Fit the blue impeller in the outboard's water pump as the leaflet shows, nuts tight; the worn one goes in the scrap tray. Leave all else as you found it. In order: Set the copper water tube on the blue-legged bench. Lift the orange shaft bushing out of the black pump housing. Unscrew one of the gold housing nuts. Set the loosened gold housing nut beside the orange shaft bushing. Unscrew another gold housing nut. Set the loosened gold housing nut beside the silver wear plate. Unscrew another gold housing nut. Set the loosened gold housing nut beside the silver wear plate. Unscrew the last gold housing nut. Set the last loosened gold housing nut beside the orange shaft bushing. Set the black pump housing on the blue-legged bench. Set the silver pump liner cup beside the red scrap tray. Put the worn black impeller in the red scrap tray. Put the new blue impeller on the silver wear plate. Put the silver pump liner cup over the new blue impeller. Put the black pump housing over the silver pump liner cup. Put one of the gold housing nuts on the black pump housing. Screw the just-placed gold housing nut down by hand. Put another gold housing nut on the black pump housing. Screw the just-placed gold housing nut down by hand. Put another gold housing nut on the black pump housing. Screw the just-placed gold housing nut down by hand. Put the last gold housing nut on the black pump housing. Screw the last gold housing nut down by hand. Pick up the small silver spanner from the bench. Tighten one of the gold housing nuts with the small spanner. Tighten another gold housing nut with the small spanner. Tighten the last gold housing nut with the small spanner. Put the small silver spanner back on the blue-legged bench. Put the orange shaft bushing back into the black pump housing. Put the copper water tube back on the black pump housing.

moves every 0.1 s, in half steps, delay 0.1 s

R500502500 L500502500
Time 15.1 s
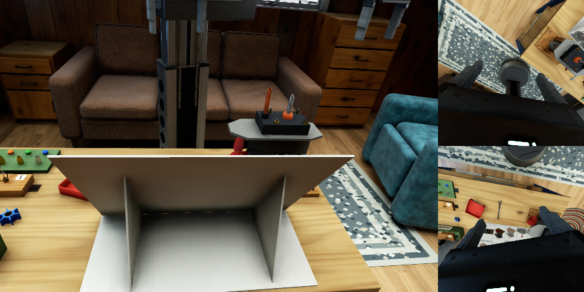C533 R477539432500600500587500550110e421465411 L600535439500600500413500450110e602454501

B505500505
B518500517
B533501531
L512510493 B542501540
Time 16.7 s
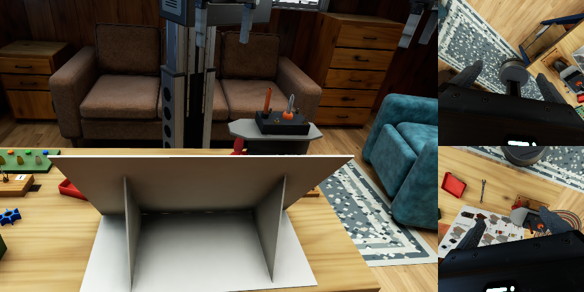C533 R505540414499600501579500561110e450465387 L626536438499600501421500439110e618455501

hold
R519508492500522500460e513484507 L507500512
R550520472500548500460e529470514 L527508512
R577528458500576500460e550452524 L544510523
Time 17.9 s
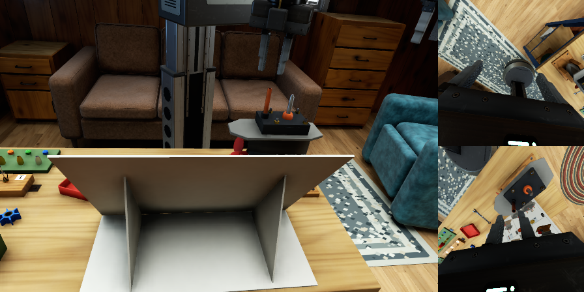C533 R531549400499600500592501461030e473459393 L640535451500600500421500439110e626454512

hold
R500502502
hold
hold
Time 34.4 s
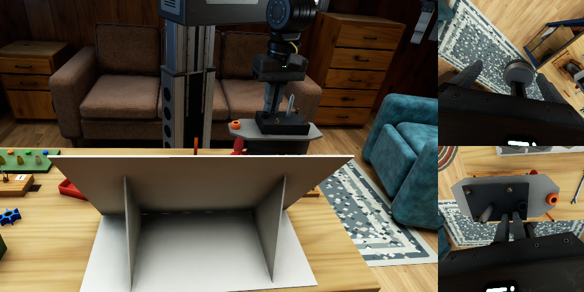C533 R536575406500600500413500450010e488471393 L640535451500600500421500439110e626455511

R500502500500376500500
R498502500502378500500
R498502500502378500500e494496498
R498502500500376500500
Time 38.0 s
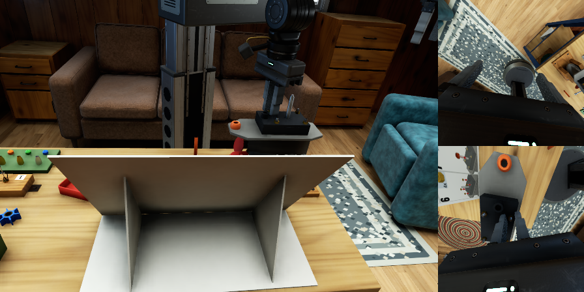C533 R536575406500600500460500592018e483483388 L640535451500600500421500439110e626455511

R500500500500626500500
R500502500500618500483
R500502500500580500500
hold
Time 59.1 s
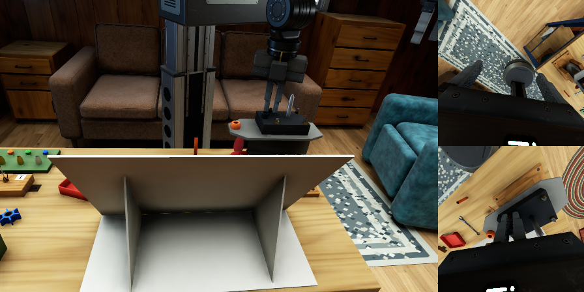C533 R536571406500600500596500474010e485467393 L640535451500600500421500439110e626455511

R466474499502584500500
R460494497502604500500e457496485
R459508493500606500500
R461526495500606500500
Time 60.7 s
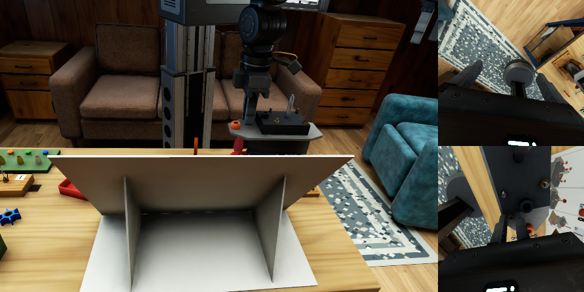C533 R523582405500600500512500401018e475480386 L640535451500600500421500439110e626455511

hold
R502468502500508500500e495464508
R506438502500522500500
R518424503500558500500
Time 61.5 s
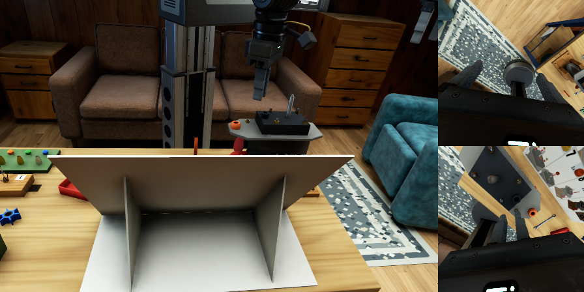C533 R530564406500600500440500420018e477469389 L640535451500600500421500439110e626455511

R534472503500620500500e523486512
R535472505500620500500e521492510
R537472505500620500500e523492510
R535480505500618500500e525484516
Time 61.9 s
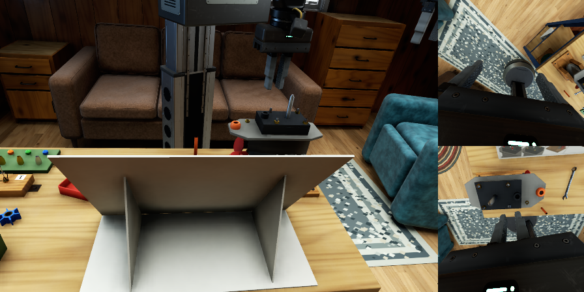C533 R537558406500600500400500490018e481468391 L640535451500600500421500439110e626455511

R534484503500620500500e528478520
R534488503500620500500e527488516
R535494505500620500500e527490516
R535504505500618500500e531494518
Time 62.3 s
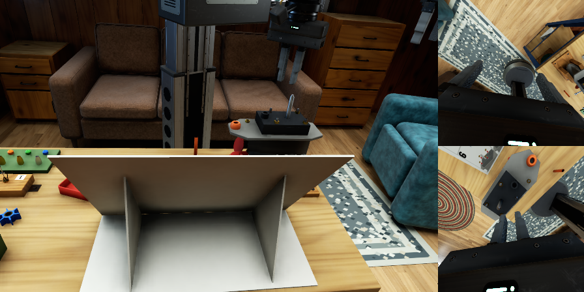C533 R543555407500600500419500558018e486466394 L640535451500600500421500439110e626455511

R536512503500620500500e533506513
R534534503500618500500e535532505
R532556504500614500500
R524568504500590500500
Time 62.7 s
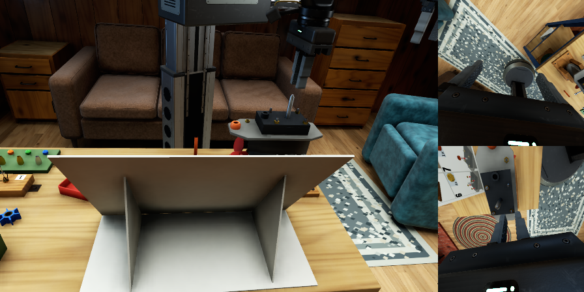C533 R550559408500600500486500599018e492469396 L640535451500600500421500439110e626455511

R516564501500560500500
R508542501500530500500
hold
R500502502498502498500
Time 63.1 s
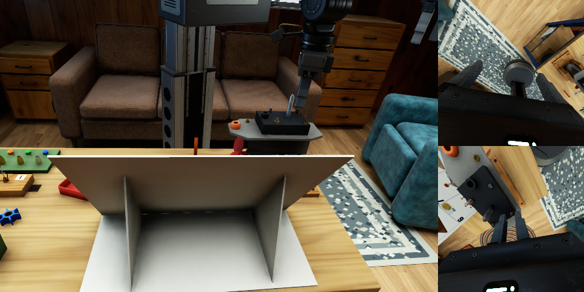C533 R553570408499600500524500597018e498480395 L640535451500600500421500439110e626455511

hold
hold
hold
R500516498
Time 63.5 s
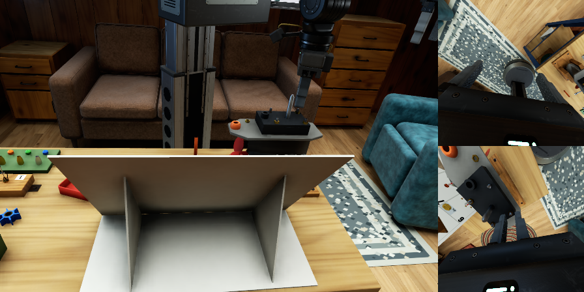C533 R553569408500600500524500597018e497480395 L640535451500600500421500439110e626455511

R500528496
R500532498
R500524500
R500516500
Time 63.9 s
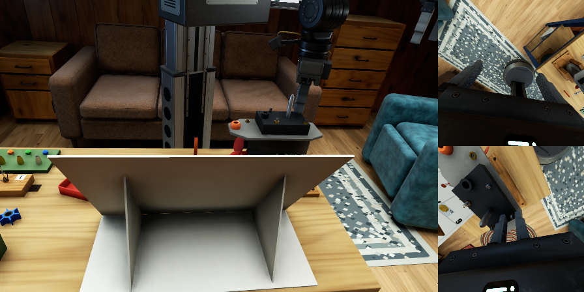C533 R553574408500600500524500597018e498483395 L640535451500600500421500439110e626455511

hold
hold
R500502500500500500483
hold
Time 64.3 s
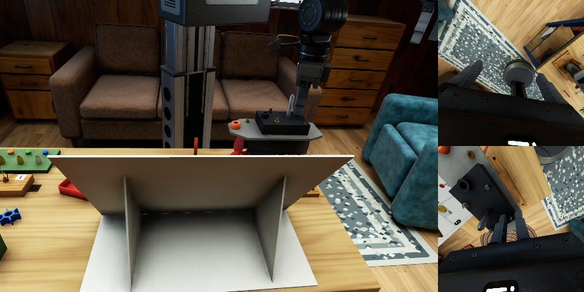C533 R553575408500600500524500597018e498484395 L640535451500600500421500439110e626455511

hold
hold
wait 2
R500502498500454500500e500480504
R500502498500406500500
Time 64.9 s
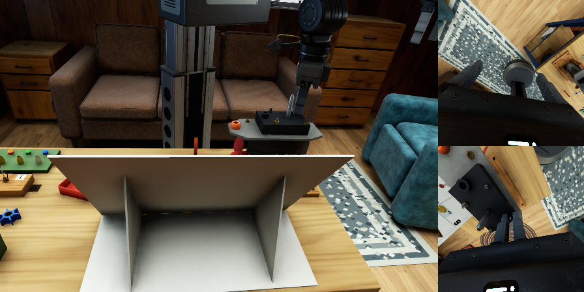C533 R553575408500600500524500597010e498484395 L640535451500600500421500439110e626455511

R500502498500380500500
R500502498500376500500e505466512
R500502498500376500500
R500502498498376500500
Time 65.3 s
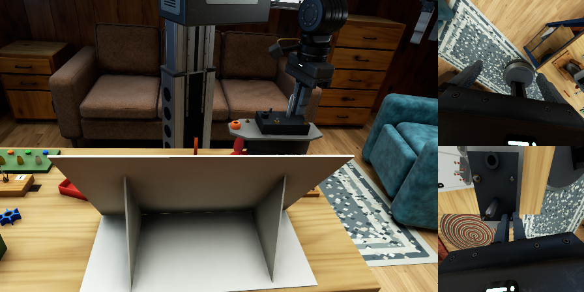C533 R553575408500600501446499584010e499478397 L640535451500600500421500439110e626455511

R500502498498376500500
R500502498498376500500e507462517
R500502498500376500500
R500502498500376500500e503478510
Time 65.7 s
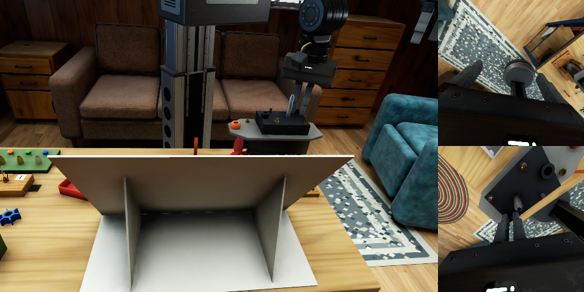C533 R553575408500600500401500515010e501473400 L640535451500600500421500439110e626455511

R500502498500378500500
R500502498500378500500e498496500
R500502498500378498500
R500502498500378498500e496498498
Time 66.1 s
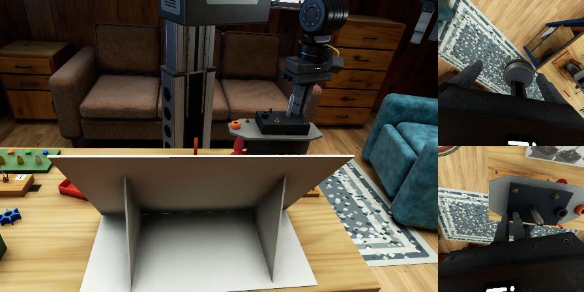C533 R553575408500600500417500444010e502472400 L640535451500600500421500439110e626455511

R500502498500378498500
R500502498498376500500e498500498
R500502498498376500500
R500502498500378500500e496498498
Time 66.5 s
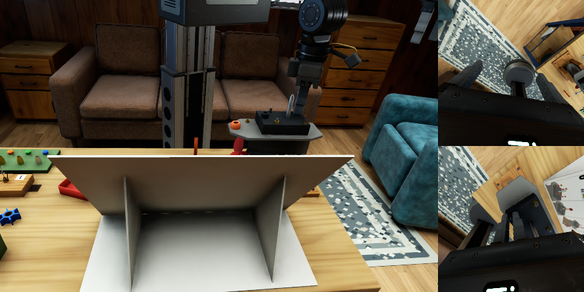C533 R553575408500600500487500401010e501472400 L640535451500600500421500439110e626455511

R500502498500378500500
R500502498500378500500e496498498
R500502498500378500500
R500502498500376500500e496500496
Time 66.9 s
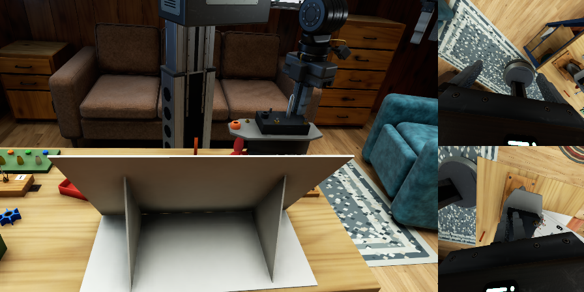C533 R553575408500600500572500431010e502472400 L640535451500600500421500439110e626455511

R500502498500376500500
R500502498500384500510
R500502498500424500508
R500502498500468500500
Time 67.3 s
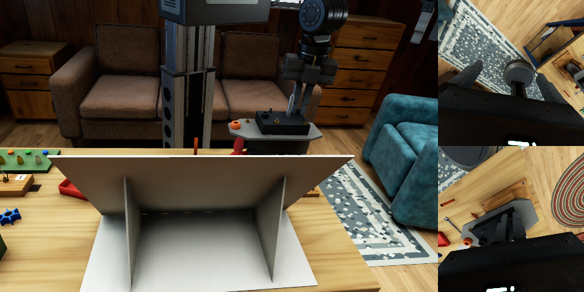C533 R553575408500600500600500504015e502470401 L640535451500600500421500439110e626455511

R500502500
R498502500500508500500
R498502500500550500500
R500502502500594500500
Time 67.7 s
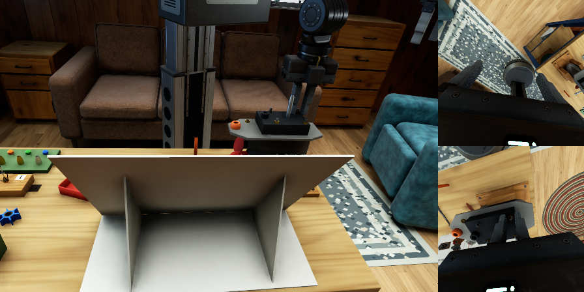C533 R553575408500600500600500510018e502470401 L640535451500600500421500439110e626455511

R500502500500620500500
R500502500500628500500
R500502500500626500500e491516489
R500504502500628500500
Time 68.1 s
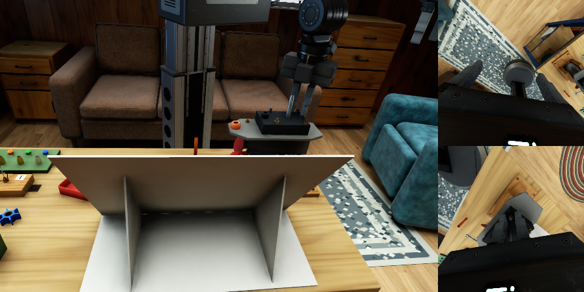C533 R553575408500600501574500432018e500476397 L640535451500600500421500439110e626455511

R500502500498626500500
R500502500500628500500
R500502500500626500500
R500504500500628500500
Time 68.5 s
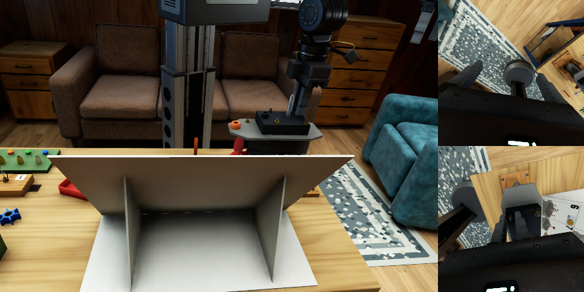C533 R553575408500600500496500400018e498481395 L640535451500600500421500439110e626455511

R500502500500628500500e498506498
R500502500500626500500e500494502
R500502500500628500500
R500500502500626500500e500490502
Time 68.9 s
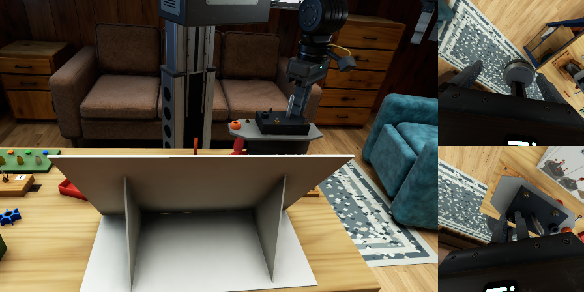C533 R553575408500600500428500431018e498483395 L640535451500600500421500439110e626455511

R498502500500628502500
R500502500500626502500e502488504
R500504500500626500500
R500502500500628500500e498484502
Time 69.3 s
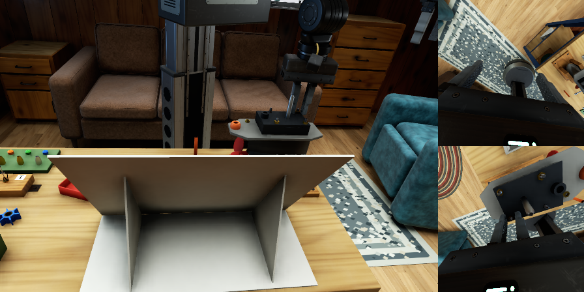C533 R553575408500600500401500511018e498483395 L640535451500600500421500439110e626455511

R498502500500626500500
R498502500500626500500e500490502
R500502500500628500500e498494500
R500500500500628500500e500492502
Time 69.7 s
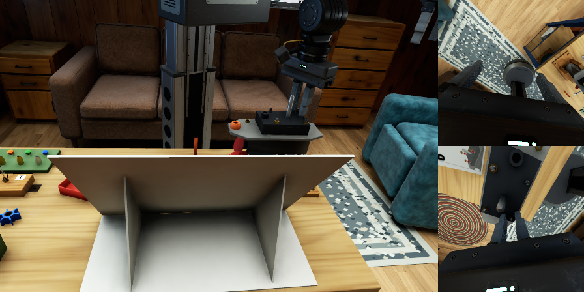C533 R553575408500600500454500589018e498483395 L640535451500600500421500439110e626455511

R500502502500628500500e500492502
R500502502500620500483
R500502500500580500500
hold
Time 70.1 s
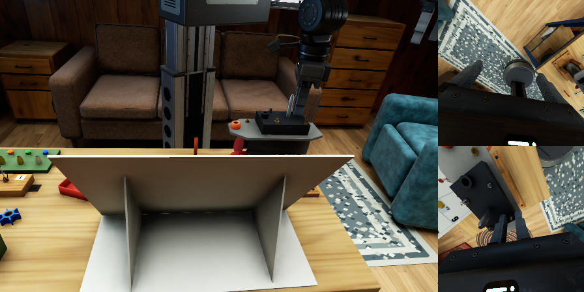C533 R553575408500600500534500594016e498484395 L640535451500600500421500439110e626455511

hold
R500502498500492500500
R500502498500452500500
R500502498500406500500e503472508
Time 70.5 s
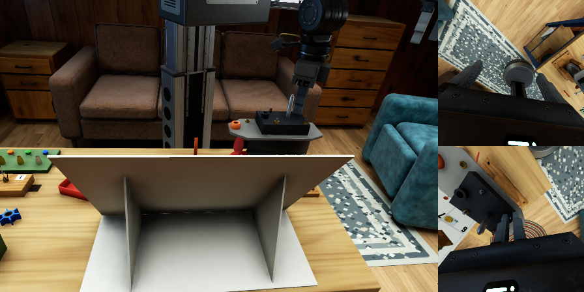C533 R553575408500600500536500593010e498484395 L640535451500600500421500439110e626455511

R500502498500380500500
R500502498500372500500
R500502498498372500500e505466512
R500502498498370500500
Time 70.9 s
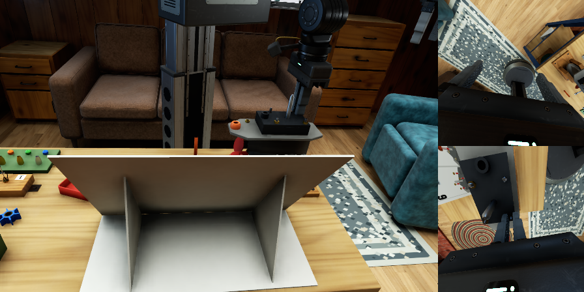C533 R553575408500600501469499595010e499480396 L640535451500600500421500439110e626455511

R500502498498372500500
R500502498500374500500e507466515
R500502498500374500500
R500502498500372500500
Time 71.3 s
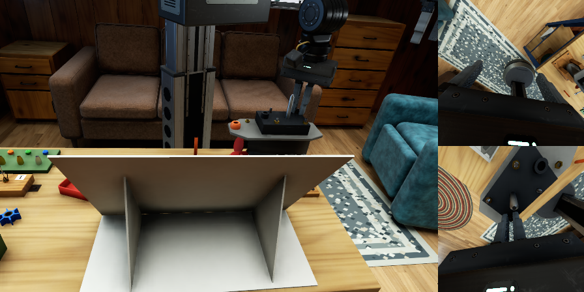C533 R553575408500600500404500527010e501473399 L640535451500600500421500439110e626455511

R500502498498372500500e503484508
R500502498500374500500e498496500
R500502498500372498500
R500502498500374498500e496492500
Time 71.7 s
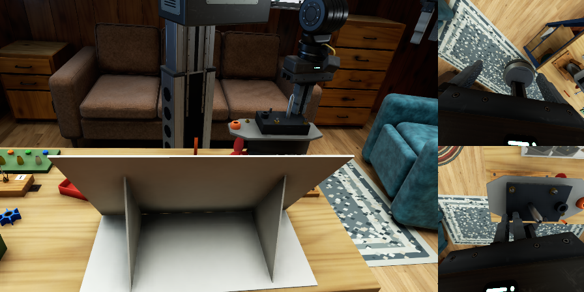C533 R553575408499600500412500452010e502472400 L640535451500600500421500439110e626455511

R500502498500372498500e498492502
R500502498500372500500e496502496
R500502498500374500500
R500502498500374500500e498496500
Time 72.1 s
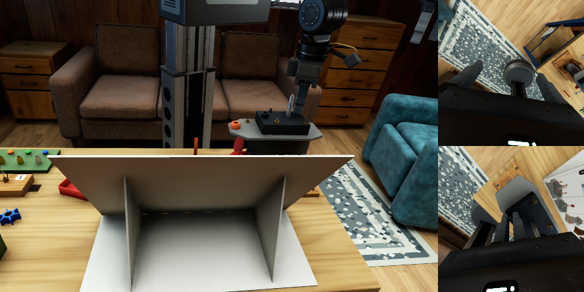C533 R553574408500600500491500400010e501472400 L640535451500600500421500439110e626455511

R500502498500372500500
R500502498500372500500e498496500
R500502498500372498500
R500502498500374498500e494498496
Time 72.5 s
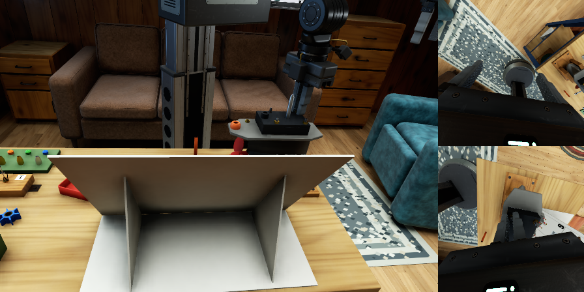C533 R553574408500600500571500429010e501471400 L640535451500600500421500439110e626455511

R500502498500374500500
R500502498500380500510
R500502498498422500508
R500502498498466500500
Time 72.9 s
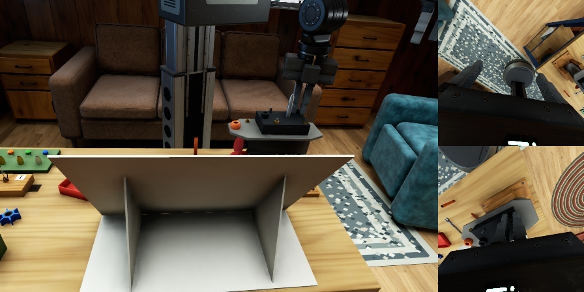C533 R553574408500600501600500504010e502470401 L640535451500600500421500439110e626455511

hold
hold
hold
hold
